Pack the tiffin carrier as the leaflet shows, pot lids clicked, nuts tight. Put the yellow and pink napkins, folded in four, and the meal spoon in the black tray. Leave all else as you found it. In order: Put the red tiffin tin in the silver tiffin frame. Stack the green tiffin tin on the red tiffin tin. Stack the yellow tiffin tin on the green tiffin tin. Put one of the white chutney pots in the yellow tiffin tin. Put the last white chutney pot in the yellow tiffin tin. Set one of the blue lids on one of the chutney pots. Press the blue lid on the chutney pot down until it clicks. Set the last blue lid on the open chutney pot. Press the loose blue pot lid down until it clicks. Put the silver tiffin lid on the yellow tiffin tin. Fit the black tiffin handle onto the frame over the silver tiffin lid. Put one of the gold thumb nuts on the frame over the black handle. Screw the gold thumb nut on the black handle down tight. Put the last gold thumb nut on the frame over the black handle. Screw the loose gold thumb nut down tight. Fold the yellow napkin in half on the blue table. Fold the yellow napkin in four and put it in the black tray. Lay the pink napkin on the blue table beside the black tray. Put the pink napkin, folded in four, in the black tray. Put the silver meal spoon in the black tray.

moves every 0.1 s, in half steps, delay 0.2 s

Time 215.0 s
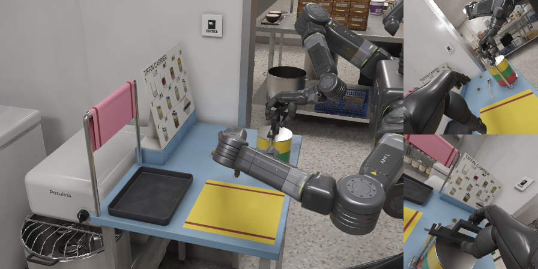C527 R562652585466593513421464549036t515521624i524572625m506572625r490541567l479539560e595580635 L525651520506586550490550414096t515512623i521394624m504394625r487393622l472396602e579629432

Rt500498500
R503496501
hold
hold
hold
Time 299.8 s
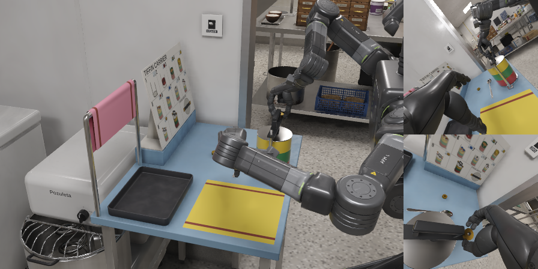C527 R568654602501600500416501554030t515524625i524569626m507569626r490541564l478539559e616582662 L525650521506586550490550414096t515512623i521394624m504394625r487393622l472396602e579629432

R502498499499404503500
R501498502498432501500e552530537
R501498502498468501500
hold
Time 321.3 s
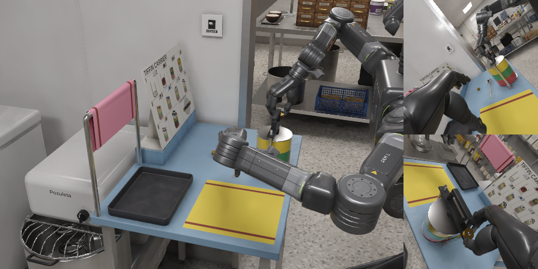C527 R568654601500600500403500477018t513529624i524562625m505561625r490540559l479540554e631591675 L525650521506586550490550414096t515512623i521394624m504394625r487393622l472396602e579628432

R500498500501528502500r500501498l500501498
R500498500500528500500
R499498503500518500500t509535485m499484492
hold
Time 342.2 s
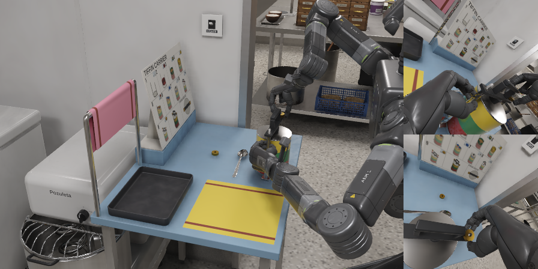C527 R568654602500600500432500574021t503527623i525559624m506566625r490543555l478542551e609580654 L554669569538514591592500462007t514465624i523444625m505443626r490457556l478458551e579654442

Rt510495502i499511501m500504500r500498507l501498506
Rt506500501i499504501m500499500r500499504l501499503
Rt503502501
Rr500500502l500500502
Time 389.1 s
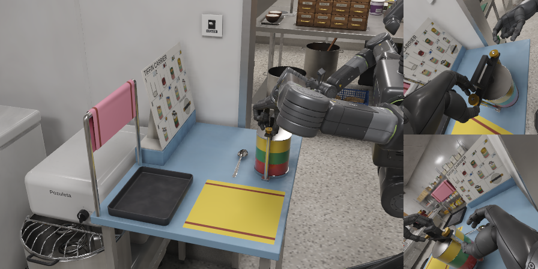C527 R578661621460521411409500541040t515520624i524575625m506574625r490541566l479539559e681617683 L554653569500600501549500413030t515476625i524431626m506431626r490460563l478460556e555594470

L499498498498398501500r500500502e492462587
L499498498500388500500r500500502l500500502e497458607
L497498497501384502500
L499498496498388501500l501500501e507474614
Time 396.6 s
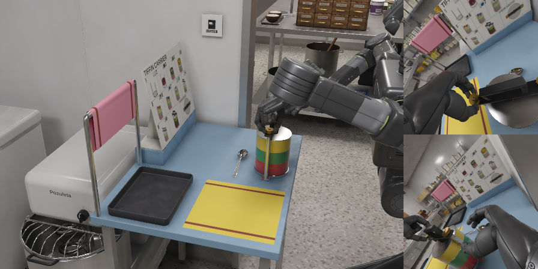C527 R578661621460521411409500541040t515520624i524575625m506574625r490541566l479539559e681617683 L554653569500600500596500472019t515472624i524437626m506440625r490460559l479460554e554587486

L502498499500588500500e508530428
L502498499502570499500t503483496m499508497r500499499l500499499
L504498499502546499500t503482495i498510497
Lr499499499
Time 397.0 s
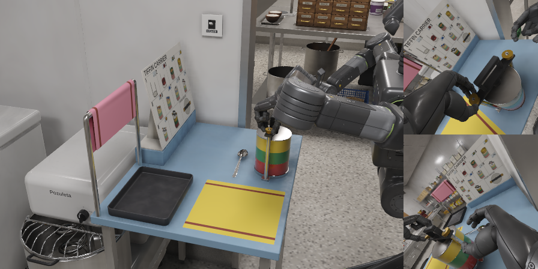C527 R578661621460521411409500541040t515520624i524575625m506574625r490541566l479539559e681617683 L554653569500600500560500420019t514472624i524437626m507440625r490459557l478459552e555593471

L502498499500506500500r499499499
hold
hold
Lt502488497i499507498m500505498
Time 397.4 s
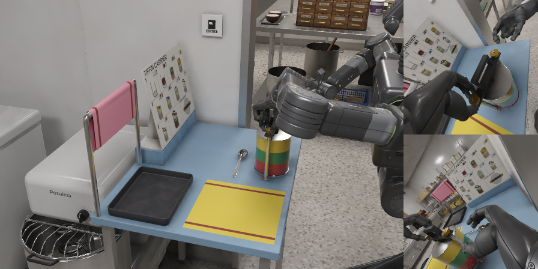C527 R578661621460521411409500541040t515520624i524575625m506574625r490541566l479539559e681617683 L554653569500600500548500412019t514472624i524437626m506440625r490458556l478458551e555595469

Lt501496499i500502499m500502499
Lt500501500i500499500m500499500
Lt500501500i500499500m500499500
Lt500502500i500498500m500498500
Lt500502500i500497500m500498500
Lt501504500i500495500m500493500r500501502l500501501
Lt501502500m500492500r500501504l501502503
Lt501500500i500498500m501495500l501502506
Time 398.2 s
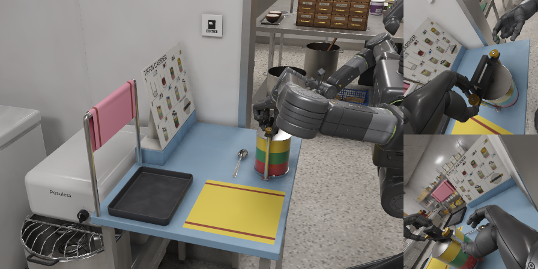C527 R578661621460521411409500541040t515520624i524575625m506574625r490541566l479539559e681617683 L554653569500600500548500412027t514476625i524433626m506436626r490458556l478458551e555595469

Lr500501506l500500504
L501500497500498500500t500498500l500500502
L501500497500490500500r500501505l500500502
L499500498500478500500r500500502
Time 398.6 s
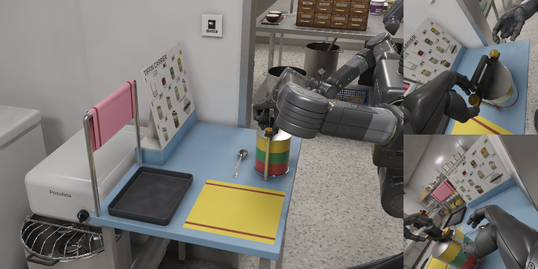C527 R578661621460521411409500541040t515520624i524575625m506574625r490541566l479539559e681617683 L554653569500600500548500412030t515476624i524431626m507430626r490460563l478460556e555595470

L499500496500456500500r500500502
L499500496500432500500l501500501e496470549
L499498498500408500500
L499498498498392501500e496456603
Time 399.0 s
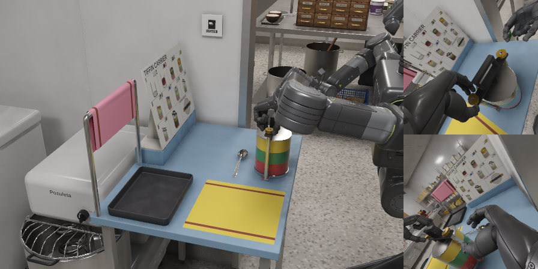C527 R578661621460521411409500541040t515520624i524575625m506574625r490541566l479539559e681617683 L554653569501600500572500431030t515475625i524431626m507431626r490460566l478460558e554592475

L499498498498386501500l500501501
L499498496498388501500
L499498496500398500500e508484596
L500500496500416500500
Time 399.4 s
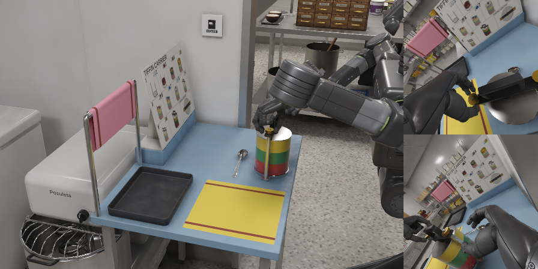C527 R578661622460521411409500541040t515520624i524575625m506574625r490541566l479539559e681617683 L554653569500600500600500502030t515475625i524431626m507431626r490460566l478461559e554585497

L500498496498452501500
hold
hold
Lt500496500i500505500m500504500
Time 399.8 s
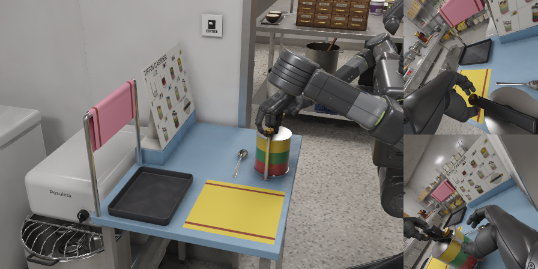C527 R578661622460521411409500541040t515520624i524575625m506574625r490541566l479539559e681617683 L554653569500600500592500540030t515475625i524431626m507431626r490460566l478461559e555584506

Lt500499500i500506500m500506500
Li500506500m500506500
Li500507500m500506500
Li500502500m500506500
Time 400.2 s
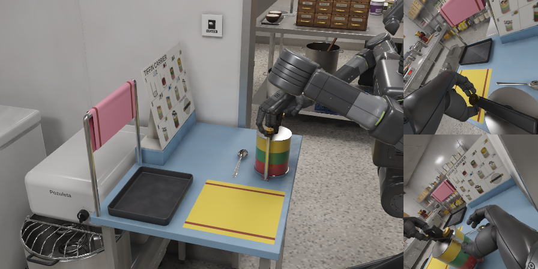C527 R578661621460521411409500541040t515520624i524575625m506574625r490541566l479539559e681617683 L554653569500600500592500540024t515475625i524436626m507436626r490460566l478461559e555584506

Lm500506499
Lt501495499i499505499m500502499
Lt501488498i499508498m499503498r500500498l501500498
L502500499502506499500t501485496i499509497m499505497r500500497
L502500499502530499500l501499497
L499498498500556500500i498510497m500506498r500500497
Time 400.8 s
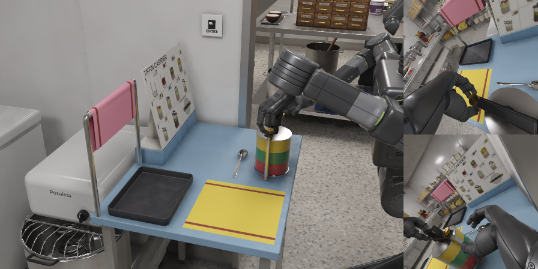C527 R578661622460521411409500541040t515520624i524575625m506574625r490541566l479539559e681617683 L554653569500600500592500539020t515474625i524438626m506440625r490460564l479461558e555584506

L499498498500576500500t501486496m500507497r500500497l501499498
L500498500500588500500i498510497l500500498e495508418
L502498499502594499500r500500497l500500498
L502498499500596500500t501484496i498511496l500500498
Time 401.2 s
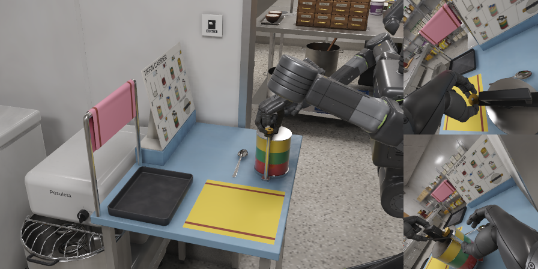C527 R578661621460521411409500541040t515520624i524575625m506574625r490541566l479539559e681617683 L554653569500600500599500489019t515473624i525439626m506440625r490460561l479460555e554585493

L502498499500594500500m500507497r500499497l500499498e503532410
L504498499500592500500t502482495i497512496m500508497l500499498
L504498499502578499500r500499498l500499498
L503498497502560499500r500499498
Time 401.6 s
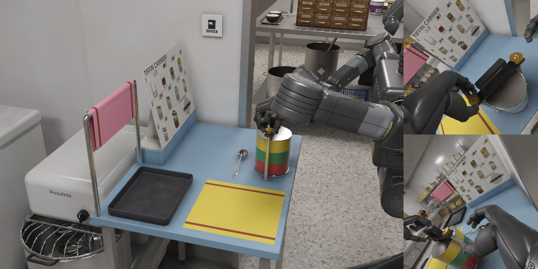C527 R578661621460521411409500541040t515520624i524575625m506574625r490541566l479539559e681617683 L554653569500600499570500429019t515473624i525439626m506440625r490459558l478459553e554592475

L501498497502534499500m500509496l500499499e504510479
hold
Lt501482495r499498499
hold
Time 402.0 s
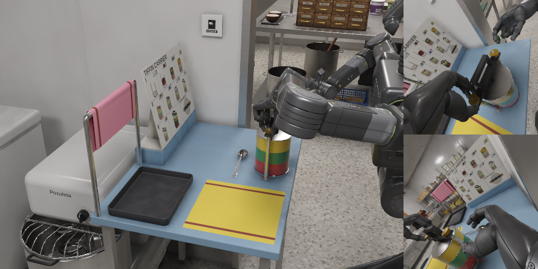C527 R578661621460521411409500541040t515520624i524575625m506574625r490541566l479539559e681617683 L554653569500600501547501412019t515473624i525438626m506440625r490458556l478458551e555595469

Lt501483495
Lt501492498i499506498m500504498r500501500
Lt501500500i500499500m500499500
Lt500501500
Lt500501500i500498500m500498500
Lt500502500i500498500m500498500
Lt500503500i500497500m500497500
Lt500504500i499494500m500493500r501502503l500500502
Lt500501500i499496499m500493499r500501506l501502505
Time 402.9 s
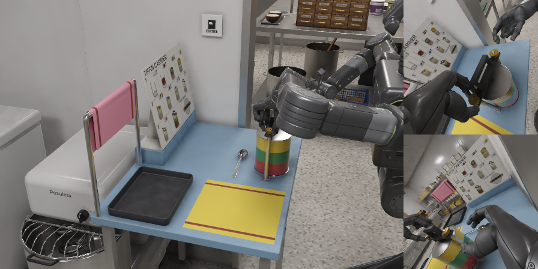C527 R578661621460521411409500541040t515520624i524575625m506574625r490541566l479539559e681617683 L554653569500600500548500412025t515476624i525435626m506436626r490458556l478458551e555595469

Lt500498500m500496500r500501505l501503505
Ll501502505
L501500497500476500500m500501500r500500502l500500503
L500500496499440498500r500500502l500500502
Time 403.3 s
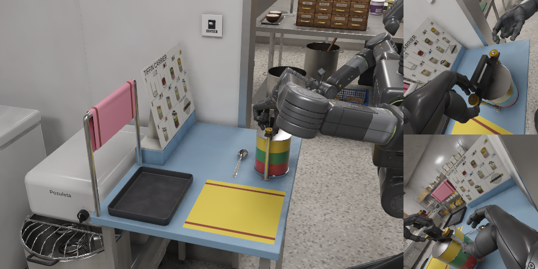C527 R578661621460521411409500541040t515520624i524575625m506574625r490541566l479539559e681617683 L554653569500600500548500412030t515476624i524431625m506430625r490460562l479461556e555595469

L499498498500410500500r500500502l500500502e493464568
L497498499498394501500r500500502
L499498498498386501500r500500502e498456613
L499498496500384500500r500500502
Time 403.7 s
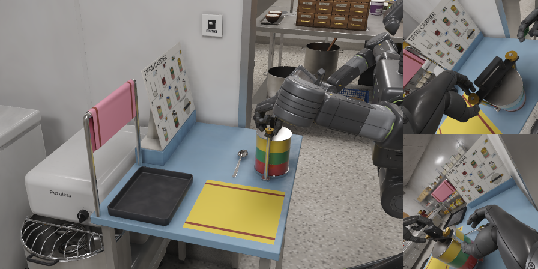C527 R578661621460521411409500541040t515520624i524575625m506574625r490541566l479539559e681617683 L554653569501600500587499451029t515475624i524431625m506431625r490460564l478461559e554589482

L499498496498390501500
L500498496498404501500e509490591
L500498496498432501500
L500498496498466501500
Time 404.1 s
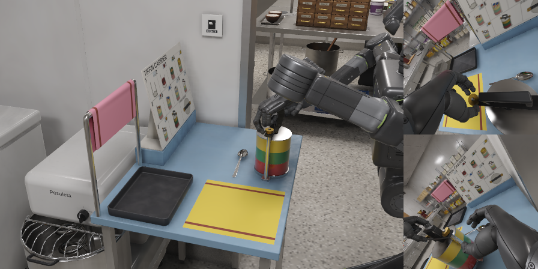C527 R578661622460521411409500541040t515520624i524575625m506574625r490541566l479539559e681617683 L554653569500600500597500526030t515475624i524431625m506431625r490460566l478461559e554585503

hold
hold
Lt500495500i500505500m500505500
Lt500499500
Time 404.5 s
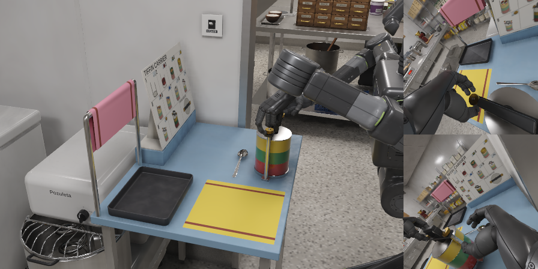C527 R578661621460521411409500541040t515520624i524575625m506574625r490541566l479539559e681617683 L554653568500600500592500540030t515475624i524431625m506431625r490460566l478461559e555584506

Li500505500m500505500
Lt500501500i500505500m500505500
Li500505500m500505500
Li499500500m500505500
Lt500494499i499502499m500501499
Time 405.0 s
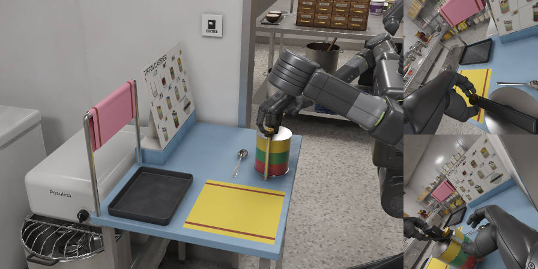C527 R578661621460521411409500541040t515520624i524575625m506574625r490541566l479539559e681617683 L554653569500600500592500540023t515475625i524436626m506438625r490460566l478461559e555584506

Lt501486497i499505498m500503498r500500498l501500498
Lt501485496i499506498r500500497
Lt501487497m500505498l501500497
L499498498502514499500i499507498m500506498r500500497
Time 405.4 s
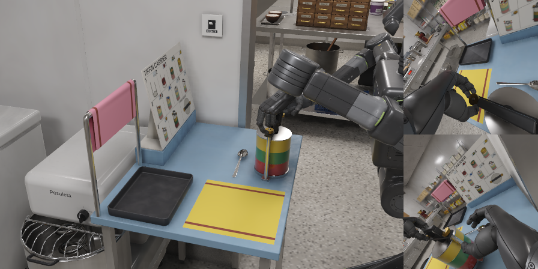C527 R578661622460521411409500541040t515520624i524575625m506574625r490541566l479539559e681617683 L554653569500600500592500540021t515473624i524437625m506438625r490460564l479461558e555584506

L497498499502540499500t501488497i499508498r500500497l501500498
L497498499500564500500l500500498
L500500500500582500500i499507498r500500497l500500498e495502429
L500500500500592500500
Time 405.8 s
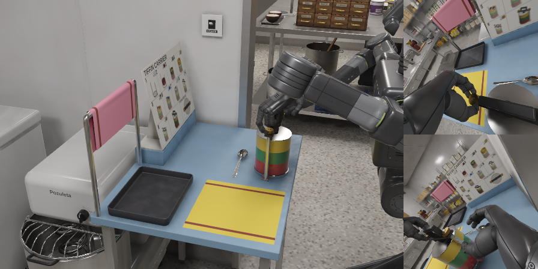C527 R578661621460521411409500541040t515520624i524575625m506574625r490541566l479539559e681617683 L554653569500600500599500515020t515473624i524438625m506439625r490460561l479461555e554585500

L500498500502596499500r500499497l500499498
L502498499502596499500
L502500499502596499500e506534413
L502498499500586500500t501487497r500499498l500499498
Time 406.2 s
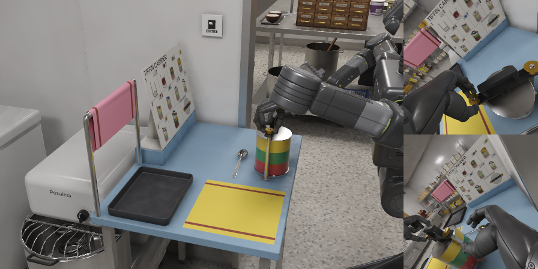C527 R578661621460521411409500541040t515520624i524575625m506574625r490541566l479539559e681617683 L554653569501600500586499450020t515473624i524437625m506439625r490459558l479460553e553590481

L504498499500572500500t501485496i499508498m500507497
L504498499503548501500t501483496r499499499
L502498499502524499500t501483495i498509497m500508496r499498499
Lt502483495
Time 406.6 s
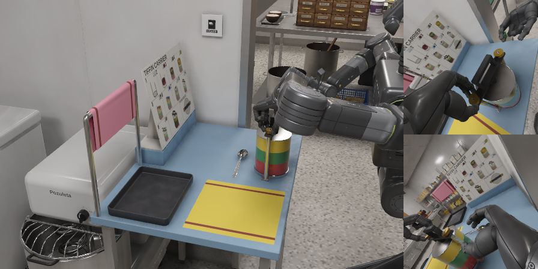C527 R578661621460521411409500541040t515520624i524575625m506574625r490541566l479539559e681617683 L554653569500600500550500414020t515472624i525437626m506439625r490458556l478459551e555595470

L502498499500500500500t501488497i498507498m500506497
hold
Lt502486497
Lt502489497i499506498m499505498
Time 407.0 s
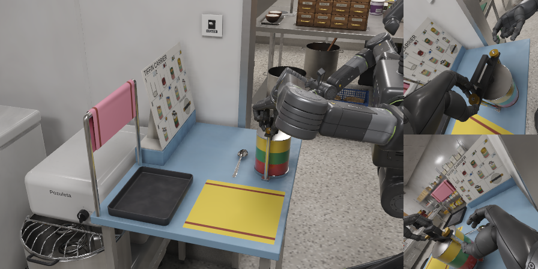C527 R578661621460521411409500541040t515520624i524575625m506574625r490541566l479539559e681617683 L554653569500600500548500412021t514473624i524437625m506438625r490457556l478459551e555595469

Lt501496499i500502499m500502499
Lt500501500i500499500m500499500
Lt500501500i500499500
Lt500502500i500498500m500498500
Lt500502500i500498500m500498500
Lt500503500i500497500m500497500
Lt500502500m500497500
Lt501500500i500497500m500497500r500501502l500501501
Lr500502504l500501503
L499500496500494500500m500498500r501503505
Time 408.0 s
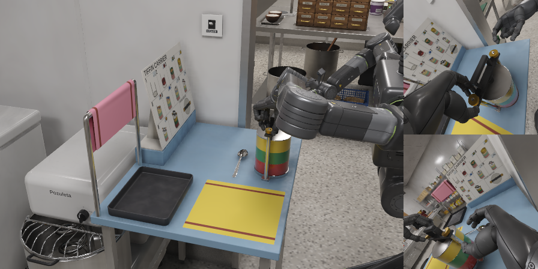C527 R578661621460521411409500541040t515520624i524575625m506574625r490541566l479539559e681617683 L554653569500600500548500412030t514477624i524432625m506433625r490457556l478459551e555595470

L500500496500462500500t500499500m500499500r500501506l501501506e499480520
L501500497499428498500t500499500l501500504
L499498498500402500500r500500504
L499498498500390500500l500500502e495458601
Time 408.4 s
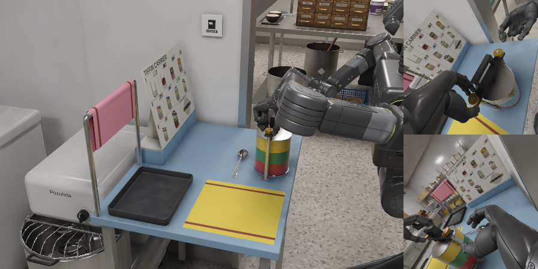C527 R578661621460521411409500541040t515520624i524575625m506574625r490541566l479539559e681617683 L554653569501600500569500427030t515476624i524431625m506431625r490459563l479460557e554592474

L497498499498384501500r500500502
L497498497498388501500
L499498496498396501500r500500501e506486601
L500498496498412501500l501501501
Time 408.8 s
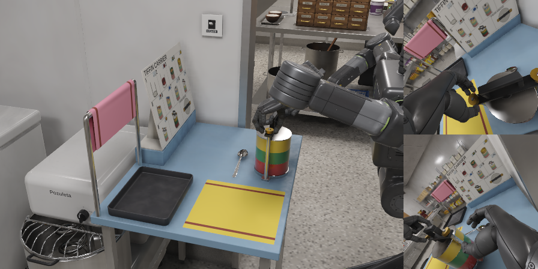C527 R578661622460521411409500541040t515520624i524575625m506574625r490541566l479539559e681617683 L554653569501600500600499498030t515476624i524431625m506431625r490460565l478460559e554585496

L500498496498446501500
L500500496500478500500
hold
Lt500497500i500503500m500502500
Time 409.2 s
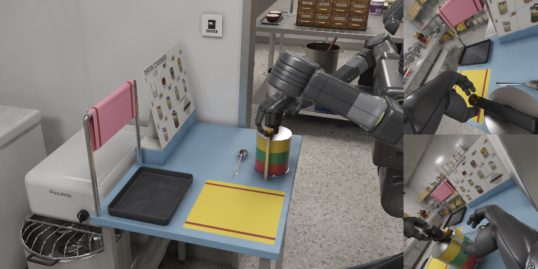C527 R578661622460521411409500541040t515520624i524575625m506574625r490541566l479539559e681617683 L554653569500600500592500540030t515476624i524431625m506431625r490460566l479461560e554585506

Lt500499500i500506500m500505500
Lm500505500
Li499506500m500505500
L499498498i499506500m500505500
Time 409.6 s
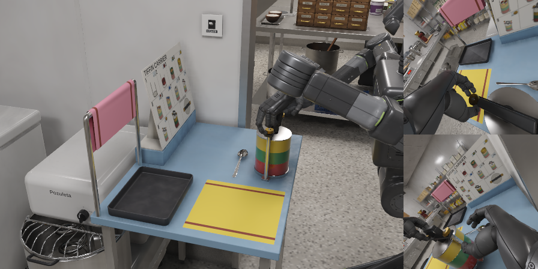C527 R578661621460521411409500541040t515520624i524575625m506574625r490541566l479539559e681617683 L554653569500600500592500540025t515475625i524436626m506435625r490460566l479461560e554585506

Li500501500m500505500
Lt500496499i500503499m500501499
Lt501489498i499505498m500503498r500500498l500500499
Lt501485497i499507498m500505498r500500497l500500497
Lm500505498l501500497
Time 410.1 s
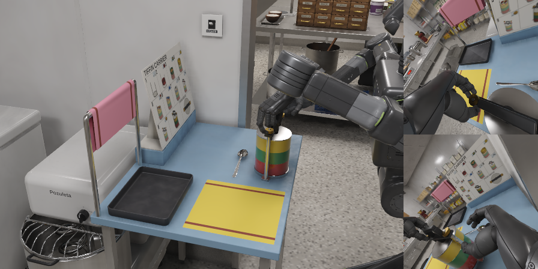C527 R578661621460521411409500541040t515520624i524575625m506574625r490541566l479539559e681617683 L554653569500600500592500540022t515475624i524438626m506438625r490460566l479461559e554585506

L501498497500502500500i499508498m500506498r500500497
L499498498500524500500r500500497l501499497
L499498498500550500500e497496460
L499498498500574500500r500500497l500500498
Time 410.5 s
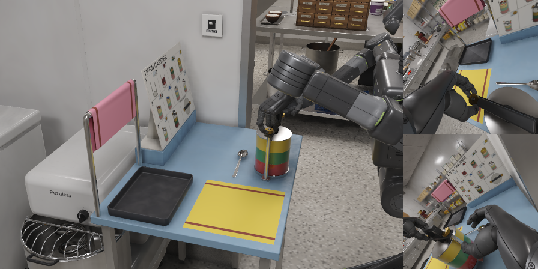C527 R578661622460521411409500541040t515520624i524575625m506574625r490541566l479539559e681617683 L554653569500600500594500534020t515473625i524439626m507438625r490460562l480461556e554585505

L499498498500588500500r500500497l500500498
L502498499502594499500t501486496m499507497l500500498e498516408
L502500499502594499500t501484496i498509497r500499498
L502498499500596500500t501483495m499508496l500499499
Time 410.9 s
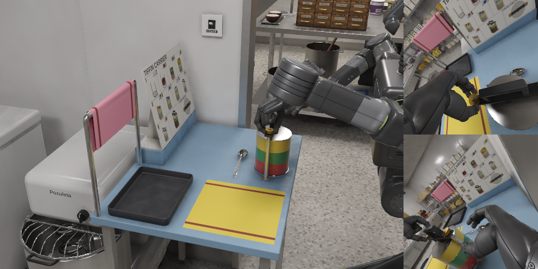C527 R578661621460521411409500541040t515520624i524575625m506574625r490541566l479539559e681617683 L554653569500600500597500475020t515473625i524439626m507438626r491460559l479460553e553587489

L502498499500594500500t501483495i498510496m500509496r499499499l500499499
L502498499502582499500r499499499e507528432
L501498497502566499500l500499499
L501498497502538499500
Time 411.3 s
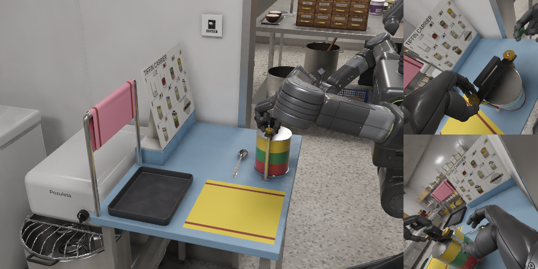C527 R578661621460521411409500541040t515520624i524575625m506574625r490541566l479539559e681617683 L554653569500600500562500422019t515473624i524439626m506438625r490459557l479459552e554593473

L501498497502514499500r500499499l500499499
Lt500486496i498509497m499507497
Lt500488497i498508498m499506498r500499499
Lr500499499
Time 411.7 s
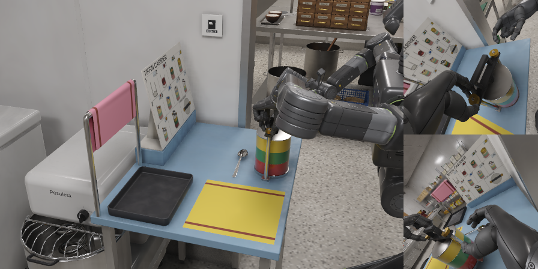C527 R578661621460521411409500541040t515520624i524575625m506574625r490541566l479539559e681617683 L554653569500600500548500412020t515473624i524438626m506438626r490457556l478458551e555595469

Lt500493499i499504499m500504499
L501498497t500499500i500501500m501501500r500501500
Lt500501500i500499500m501499500r500501501
Lt500501500
Lt500502499i500498499m500498499
Lt500502499i500498499m500498499
Lt500503500i500496500m500496500
Lt501501500i500497500m500497500
L499498498500496500500t500499500i500496500m500497500r500501504l500500503
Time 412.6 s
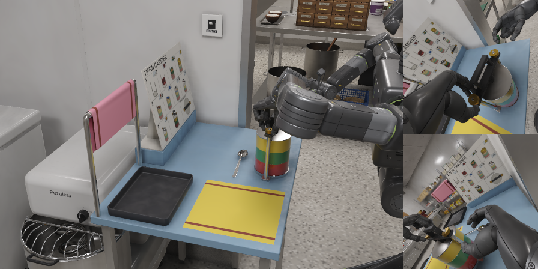C527 R578661621460521411409500541040t515520624i524575625m506574625r490541566l479539559e681617683 L554653569500600500548500412027t515477624i524435625m507434625r490458556l478458551e555595469

L499500498500488500500t500498500i500498500l500501503
L499500498500472500500l501502506
L499500496500448500500r500501505l500501503
L499500496500424500500e495468558
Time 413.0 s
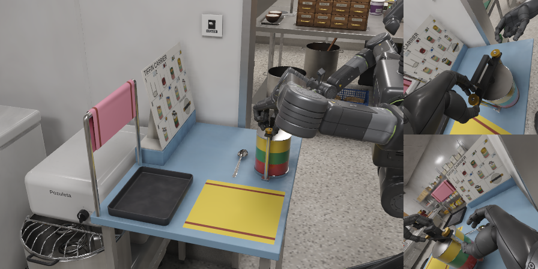C527 R578661621460521411409500541040t515520624i524575625m506574625r490541566l479539559e681617683 L554654569500600500556500417030t515476624i524431626m507431625r490459560l478459554e554594471

L499498498500404500500r500500504l501501503
L499498498500390500500r500500502e498456608
L499498498498384501500r500500502l501501503
L499498496498390501500r500500501
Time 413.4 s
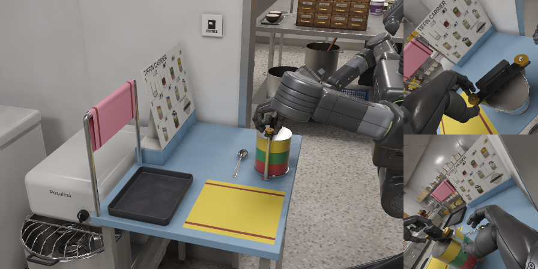C527 R578661621460521411409500541040t515520624i524575625m506574625r490541566l479539559e681617683 L554654569501600501595500468030t515476624i524431626m507431625r490460565l479461558e553587487

L500498496500402500500e509490591
L500498496499426498500
L500498496497464499500
hold
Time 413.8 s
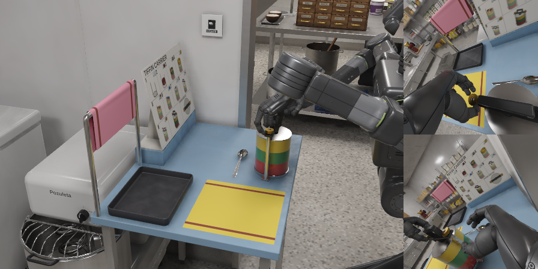C527 R578661622460521411409500541040t515520624i524575625m506574625r490541566l479539559e681617683 L554653569500600501593500536030t515476624i524431626m507431625r490460566l479461559e554584505

hold
Li500506500m500505500
hold
Li500506500m500505500
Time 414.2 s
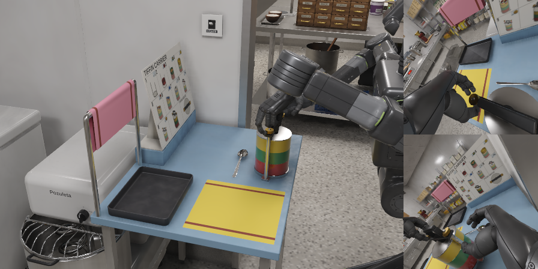C527 R578661621460521411409500541040t515520624i524575625m506574625r490541566l479539559e681617683 L554653568500600500592500540029t515476624i524432626m507432625r490460566l479461559e555585506

Li499506500m500505500
Li499506500m500505500
Li500501499m500505500
Lt500494499i499504498m499502499
